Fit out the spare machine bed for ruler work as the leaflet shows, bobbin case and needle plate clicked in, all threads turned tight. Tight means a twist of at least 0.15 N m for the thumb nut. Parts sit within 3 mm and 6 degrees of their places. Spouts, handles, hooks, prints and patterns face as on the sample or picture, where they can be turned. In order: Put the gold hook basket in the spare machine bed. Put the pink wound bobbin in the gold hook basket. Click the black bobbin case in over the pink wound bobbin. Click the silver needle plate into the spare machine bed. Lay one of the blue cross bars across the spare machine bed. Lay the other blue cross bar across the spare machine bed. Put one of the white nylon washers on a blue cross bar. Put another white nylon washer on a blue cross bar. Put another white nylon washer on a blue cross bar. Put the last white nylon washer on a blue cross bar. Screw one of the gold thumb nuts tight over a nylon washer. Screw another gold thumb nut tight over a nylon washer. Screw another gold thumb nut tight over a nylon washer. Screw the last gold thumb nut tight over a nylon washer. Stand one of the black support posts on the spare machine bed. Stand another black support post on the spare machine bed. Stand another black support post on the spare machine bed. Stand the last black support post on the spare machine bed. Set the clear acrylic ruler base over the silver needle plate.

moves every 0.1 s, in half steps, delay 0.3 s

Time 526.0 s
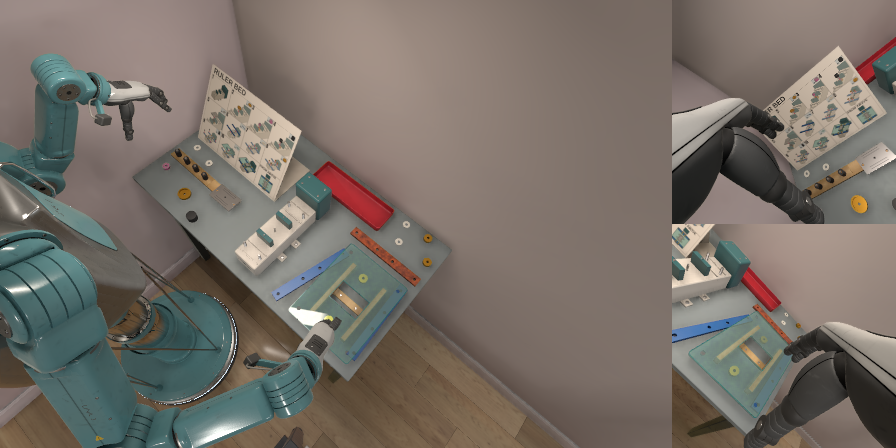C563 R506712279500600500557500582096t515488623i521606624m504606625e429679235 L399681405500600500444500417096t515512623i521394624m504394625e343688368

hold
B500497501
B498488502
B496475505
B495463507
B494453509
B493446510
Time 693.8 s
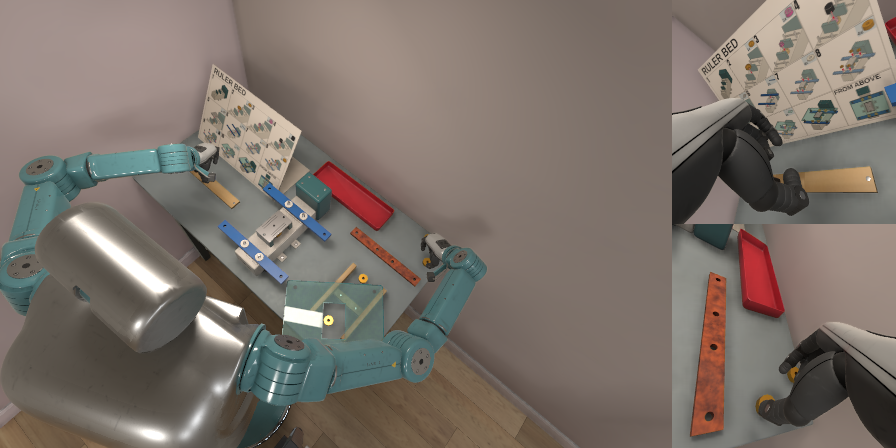C563 R592760353498600499482500598025t515519625i515575626m506544574e556709274 L424739410500600500481500402021t517478606i517428607m506457574e348693367

hold
hold
R501522504
R502542506500500497500
R501544504
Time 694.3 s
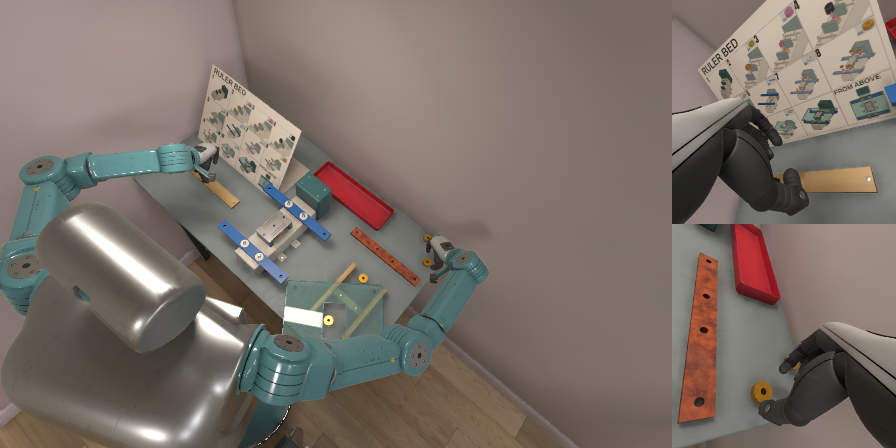C563 R595764354500600500484500599025t515519625i515575626m506544574e555709278 L424739410500600500481500402021t517478606i517428607m506457574e348693367

R501534502
R500520500
hold
hold
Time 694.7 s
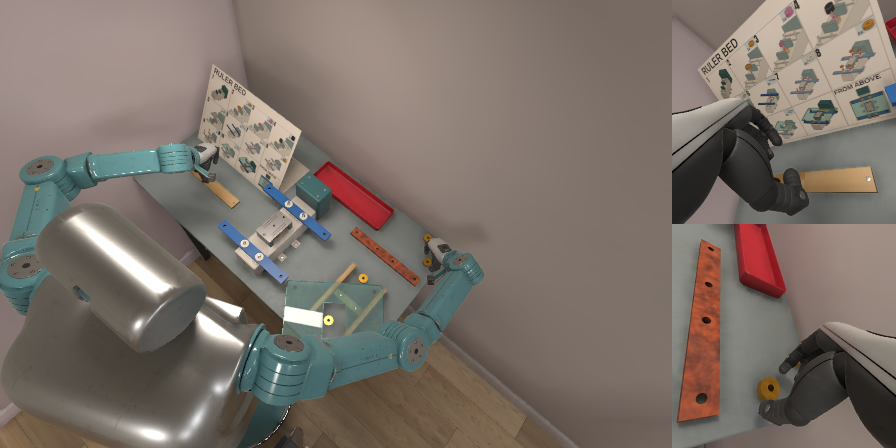C563 R596770354501600500484500599025t515519625i515575626m506544574e554711280 L424739410500600500481500402021t517478606i517428607m506457574e348693367

hold
Rt500505500i500494500
hold
Rt500505500i500494500
Rt500505500i500494500
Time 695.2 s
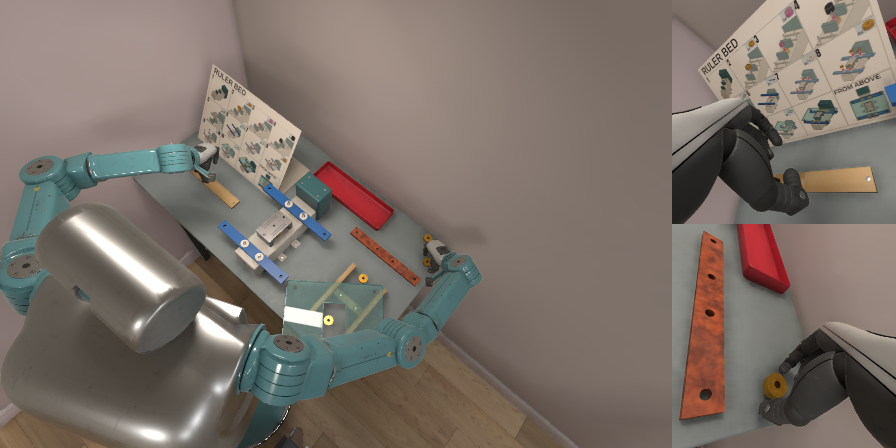C563 R596773354501600500484500599024t515519625i515574626m506544574e553712282 L424739410500600500481500402021t517478606i517428607m506457574e348693367

Rt500505500i500494500
Rt500505500i500494500
Rt500502500i500499500
Rt500505498i501494498
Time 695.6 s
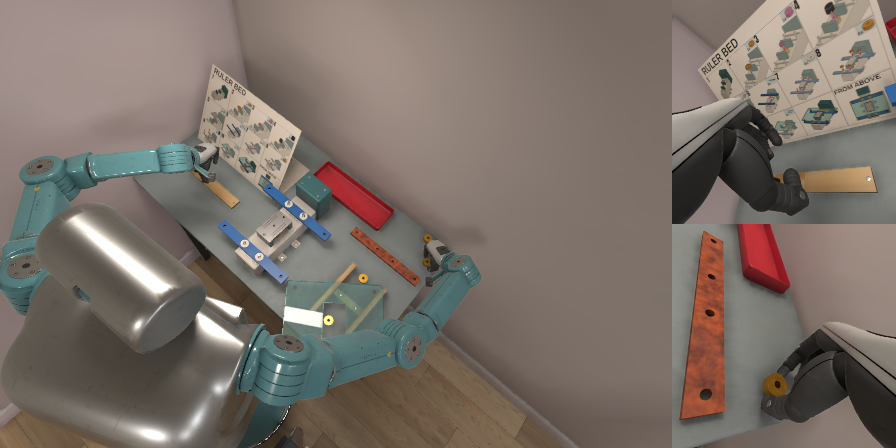C563 R596773354501600500484500599014t516525625i515566626m506544574e553712282 L424739410500600500481500402021t517478606i517428607m506457574e348693367

Rt500510497i501489496m500500497
Rt501514496i502486495
R498492501i502488496m500500497
R497478502m500500497
R484468505500494500500m500500497
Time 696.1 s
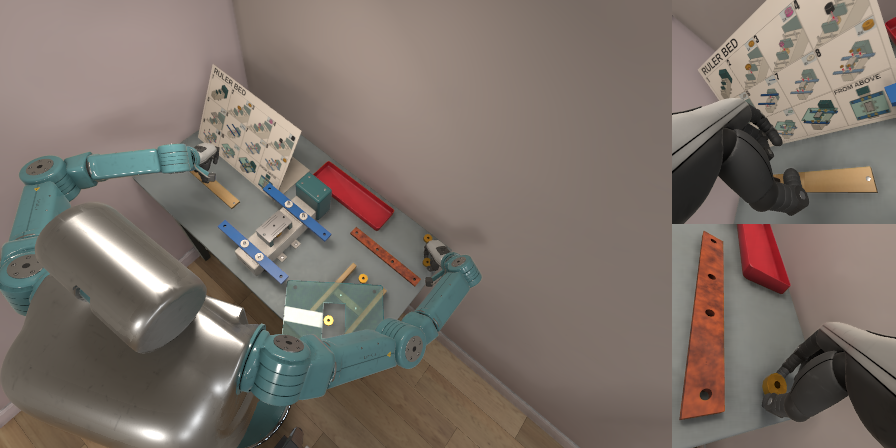C563 R596773354501600500484500599012t515526624i516564625m506544573e553712282 L424739410500600500481500402021t517478606i517428607m506457574e348693367

R463466510500488500500m500500497
R439466518500480503500
R418466523500474503500m500500497
R407468526500472500500
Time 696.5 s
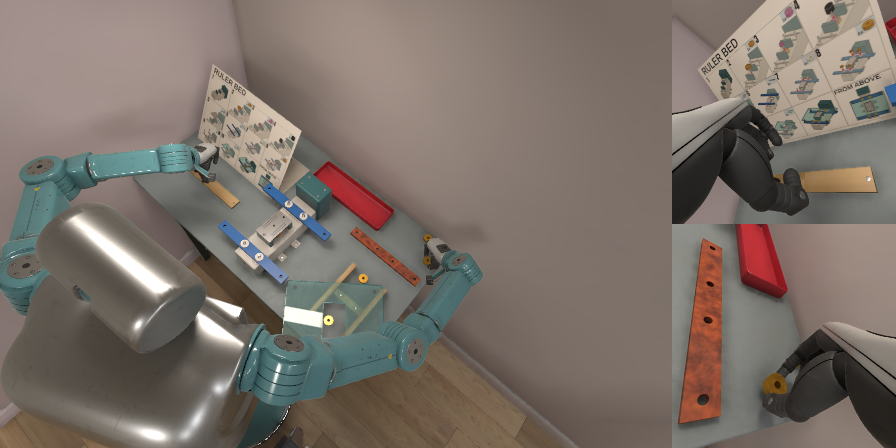C563 R594769355501600500482500598012t515527624i516563625m507544569e554711280 L424739410500600500481500402021t517478606i517428607m506457574e348693367

R404470528500472500500
R404472528501472502500m500500497
R401472528500470503500
R401474528500470503500
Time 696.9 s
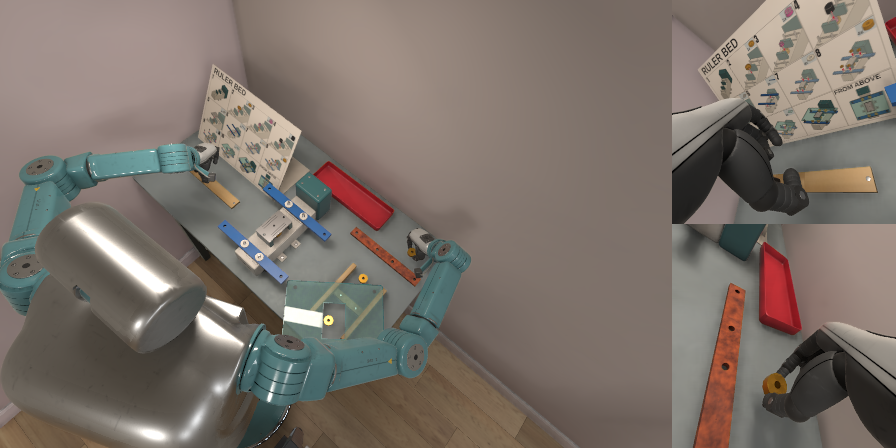C563 R578762359501600500466501594012t515527624i516564625m507544566e554713276 L424739410500600500481500402021t517478606i517428607m506457574e348693367

R401474528501470502500
R402474529500472500500
R401476528498472501500
R402478529500472503500
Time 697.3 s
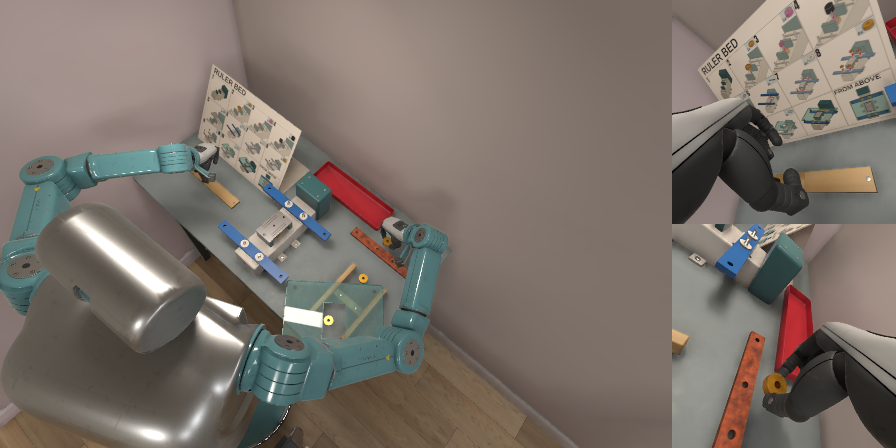C563 R555755366500600500445500583012t515527624i516564625m507544563e551715281 L424739410500600500481500402021t517478606i517428607m506457574e348693367

R401478528501470502500
R401478528500470500500
R400480529500472500500
R400482529498472501500
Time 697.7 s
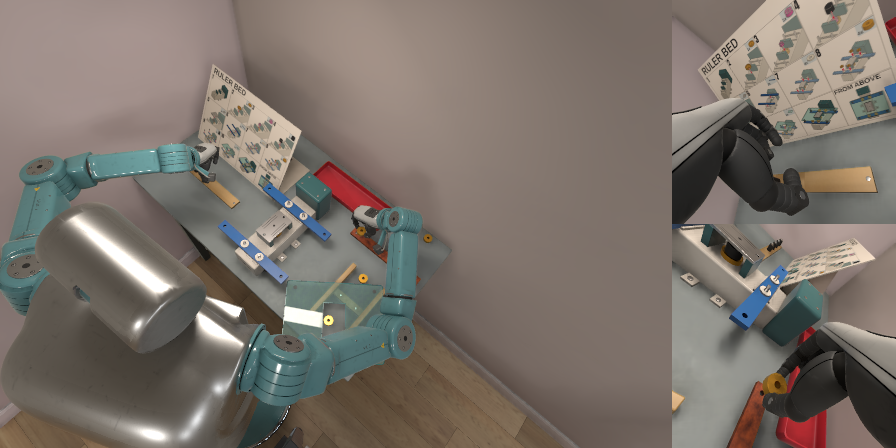C563 R537751371500600500431500572012t515527624i516564625m507544563e548716287 L424739410500600500481500402021t517478606i517428607m506457574e348693367

R401482528500472503500
R406486527501472502500
R415490525501474502500
R433498520500480500500
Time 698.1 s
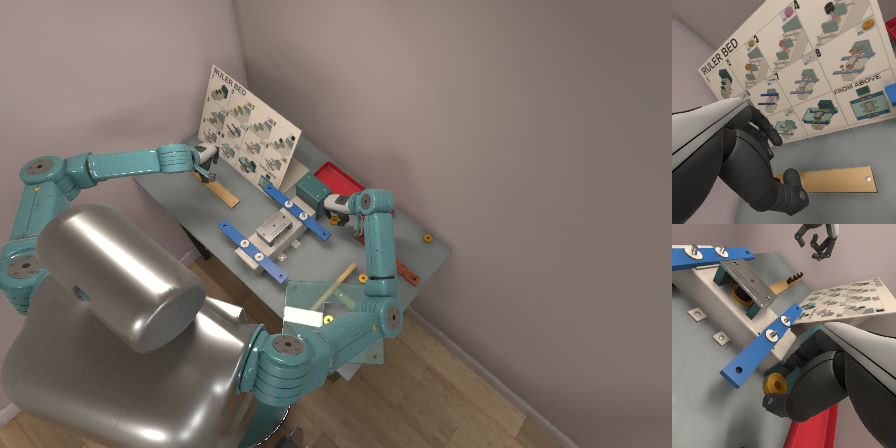C563 R516747377500600499417501556012t515527624i516564625m507544563e542716298 L424739410500600500481500402021t517478606i517428607m506457574e348693367

R454510511500486500500
R475512506
R490506503
R498502501
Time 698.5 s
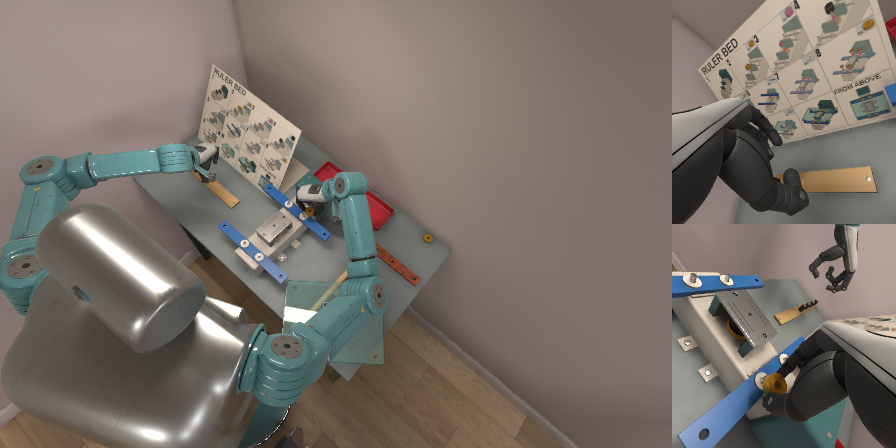C563 R498745382500600500408500539012t515527624i516564625m507544563e533716309 L424739410500600500481500402021t517478606i517428607m506457574e348693367

hold
hold
Rt503513497i501488497m500501500
R500504500500498500500
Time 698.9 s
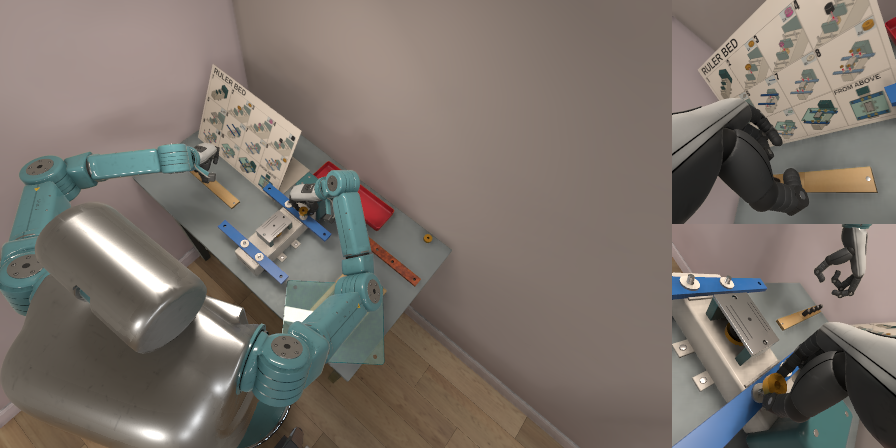C563 R494747383500600500407500537012t515527624i516564625m507544563e531716310 L424739410500600500481500402021t517478606i517428607m506457574e348693367

R500508500
R500510500
R500510500
R500512500
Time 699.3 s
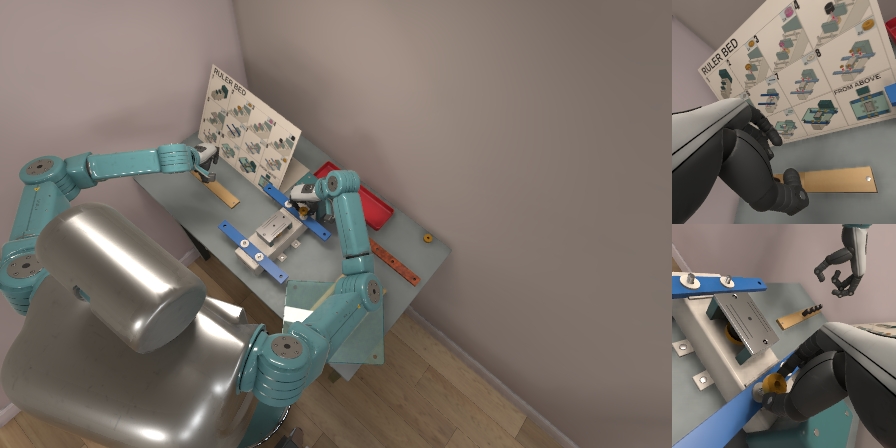C563 R495747383500600500407500536012t517527624i515564625m507545563e531716310 L424739410500600500481500402021t517478606i517428607m506457574e348693367

R500512500t500512497
R500512500
R500510500
R500510500
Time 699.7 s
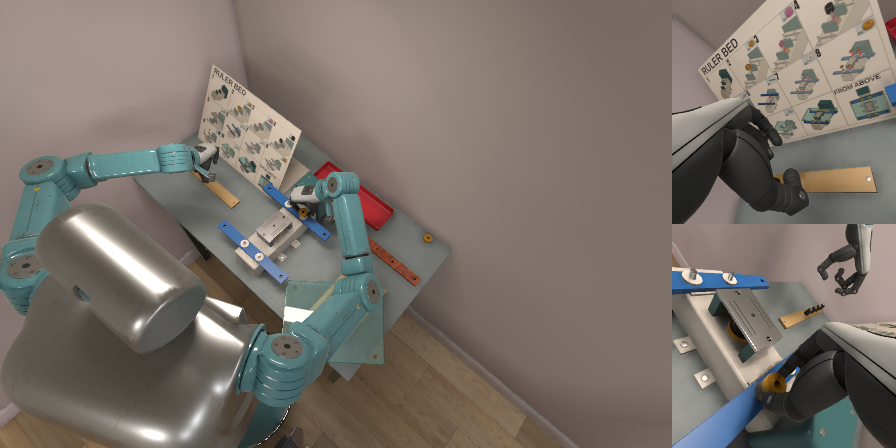C563 R495750383500600499407500536012t517527624i515564625m507545563e531717310 L424739410500600500481500402021t517478606i517428607m506457574e348693367

hold
hold
R500500500
hold
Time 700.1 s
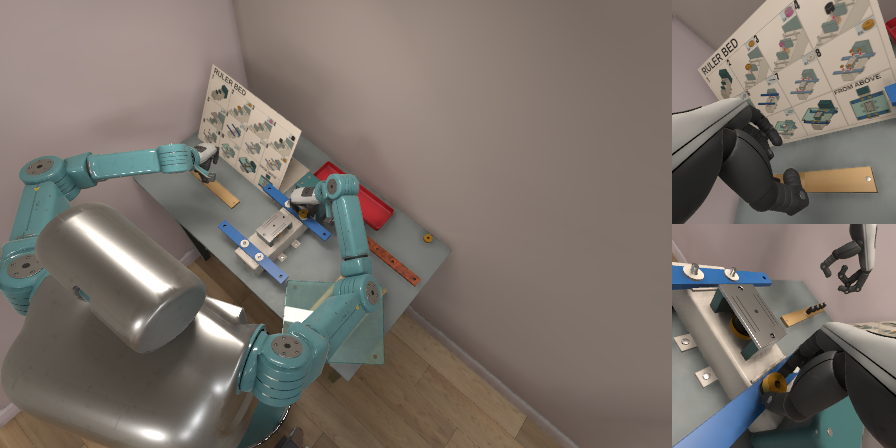C563 R494751383500600500407500536012t517528624i515564625m507545563e530718310 L424739410500600500481500402021t517478606i517428607m506457574e348693367

hold
Rt499512497i502487496
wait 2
R516500491t500506499i501493499
R529500486502500499500t501500500i500501500
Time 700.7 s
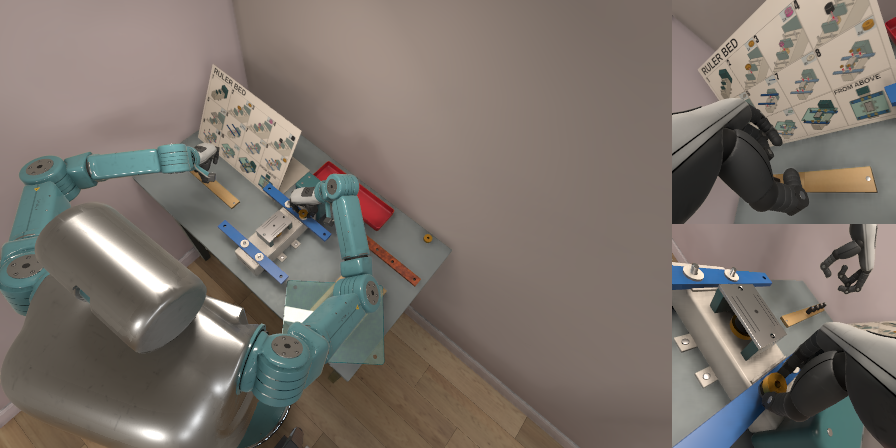C563 R494751383500600500407500536012t516528624i515564625m507545563e531718310 L424739410500600500481500402021t517478606i517428607m506457574e348693367

R534502502t501497500
R528504522i501495499
R506504528t500495500i501492498
R477504519t500496500i501495499
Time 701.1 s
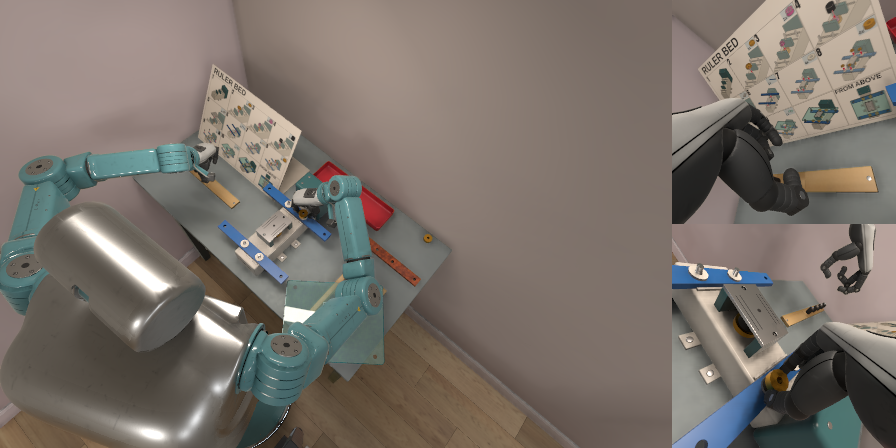C563 R497751383500600501407499536016t517529624i514576627m507545563e532717309 L424739410500600500481500402021t517478606i517428607m506457574e348693367

R458500504i501501499
R453498487t499499500m500499505
R464500472i500502500m500498507
R477500462m500499507
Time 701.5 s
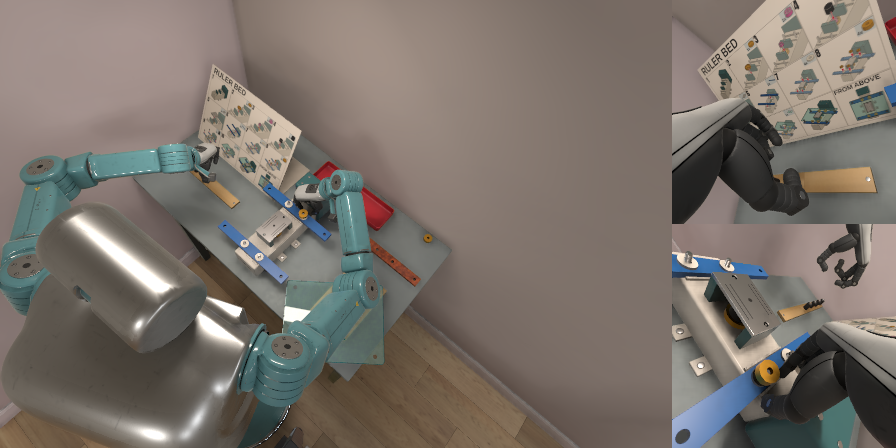C563 R496752386500600500407500536017t516524624i515568625m507545563e530716312 L425739410500600500481500402021t517478606i517428607m506457574e348693367

R497500465t505508500
R519500479t504510499
R540502498t502506500
R547502513t500501500m500500502
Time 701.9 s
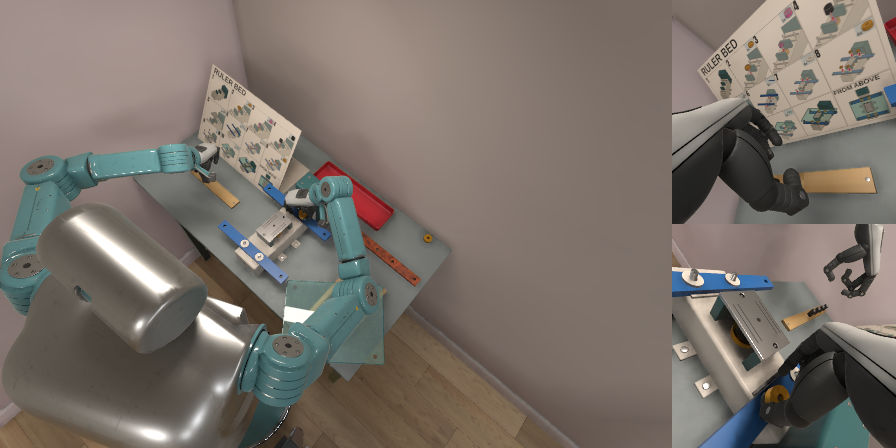C563 R490751381501600500407500536023t514518624i515571625m507543570e530719309 L425739410500600500481500402021t517478606i517428607m506457574e348693367

R537500527t499498500
R524500537i500495499m500500502
R505502534i501489499
R478500521i501491499
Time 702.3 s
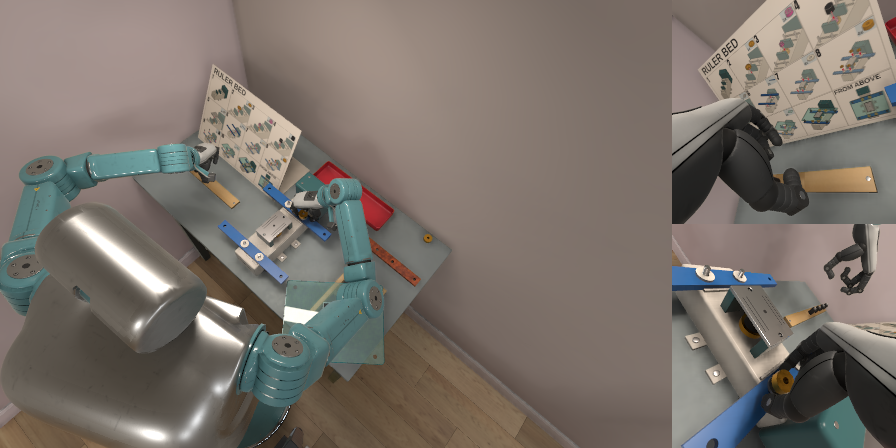C563 R498751382500600500406500535021t516525624i515579626m507543572e532718308 L424739410500600500481500402021t517478606i517428607m506457574e348693367

R458498504i500497500
R453500487i500501500m499500501
R464502472
R477502462t502503500
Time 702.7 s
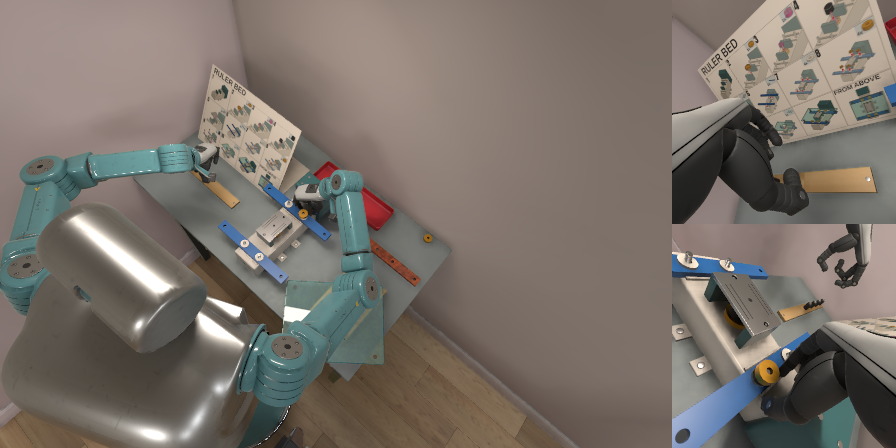C563 R496751386500600500407500536017t516523624i515569625m507543573e530716312 L425739410500600500481500402021t517478606i517428607m506457574e348693367

R497502465t504508500
R519502479t503510499
R542500496t501505500
R547500513t500501500
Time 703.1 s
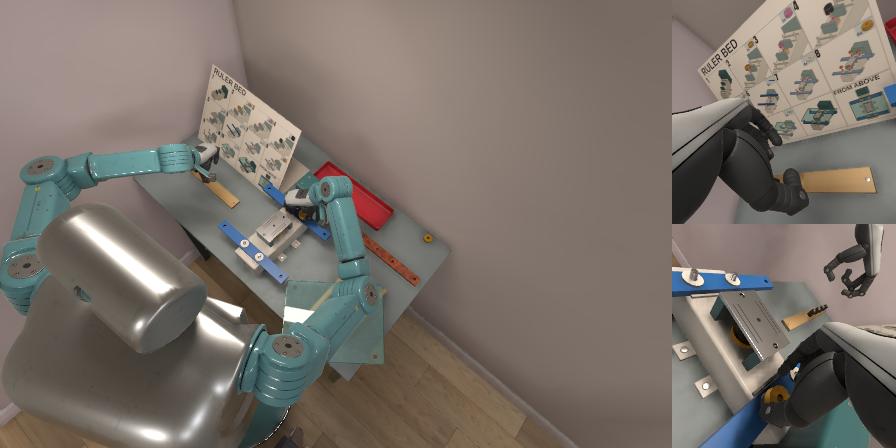C563 R490752381501600500407500536023t514518625i515570625m506543574e530719309 L425739410500600500481500402021t517478606i517428607m506457574e348693367

R537500527t500499500
R524500537
R504502532i500490499
R478500521i500490499
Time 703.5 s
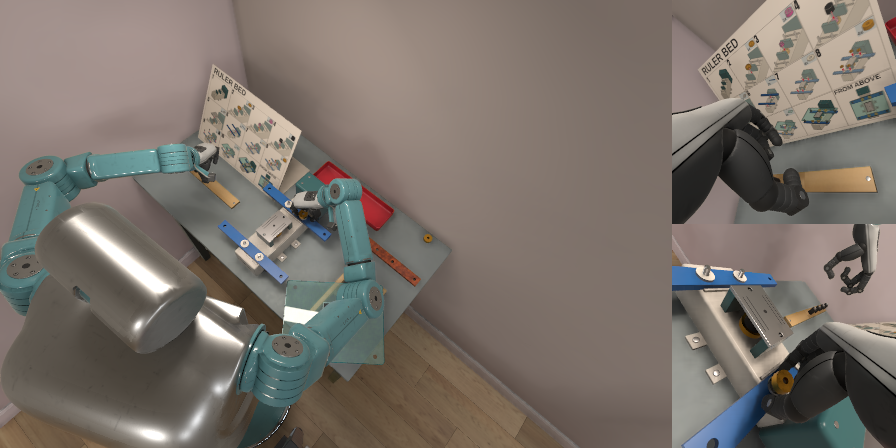C563 R497751381500600500407500536020t516525624i515577626m506543574e533719307 L424739410500600500481500402021t517478606i517428607m506457574e348693367

R459500505i500496500
R453500490i500500501
R464500472i500502500
R477500462i500501500
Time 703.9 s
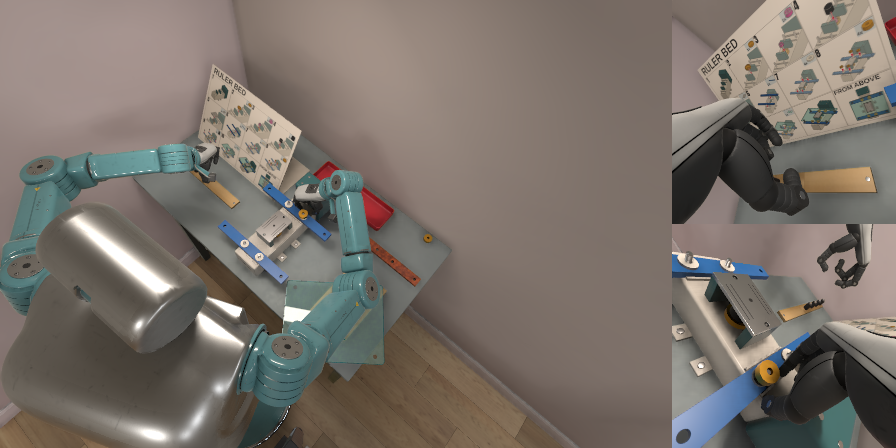C563 R496752386500600500407500536017t516524624i515569625m506543574e530716312 L425739410500600500481500402021t517478606i517428607m506457574e348693367

R497502465
R518502477t504510499
R541500495t501505500
R547500513t500501500
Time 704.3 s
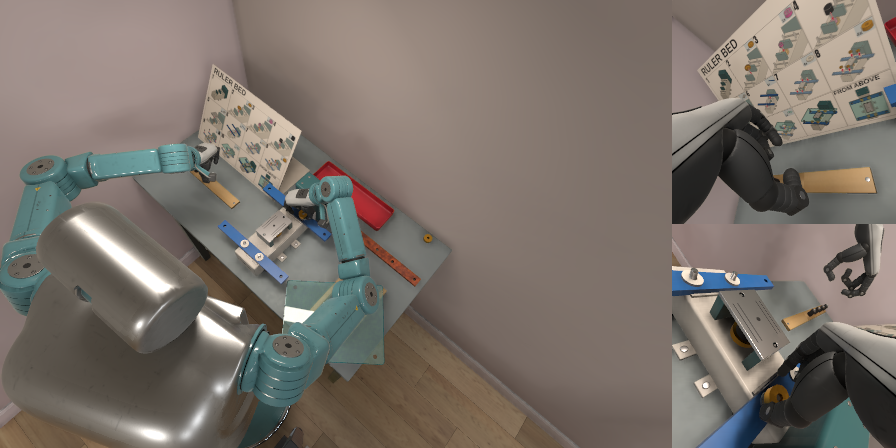C563 R490752381501600500407500536023t514518625i515570625m506543574e530719309 L425739410500600500481500402021t517478606i517428607m506457574e348693367

R537500527t499499500
R524502537
R504502532i500490499
R479500523i500491499
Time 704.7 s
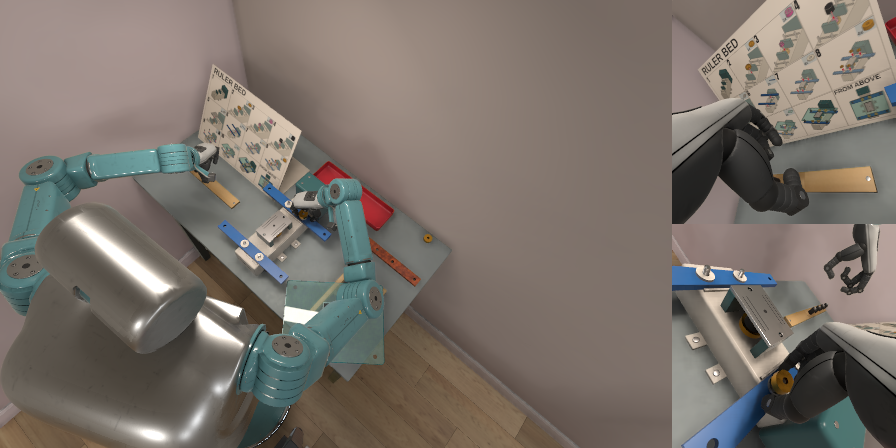C563 R498751382500600500407500535021t516524624i515578626m506543574e532718308 L424739410500600500481500402021t517478606i517428607m506457574e348693367

R459500505i500497499
R453500487i500501500
R463500470i500501500
R477500462
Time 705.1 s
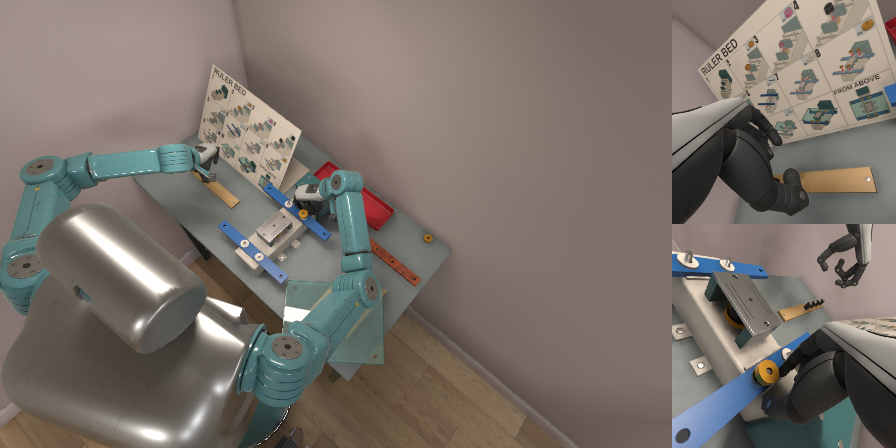C563 R496752387500600500407500536017t515524624i515569625m506543574e530716312 L425739410500600500481500402021t517478606i517428607m506457574e348693367

R497502465t505508500
R515502477t504510499
R521500487t502505500
R509500496t500501500
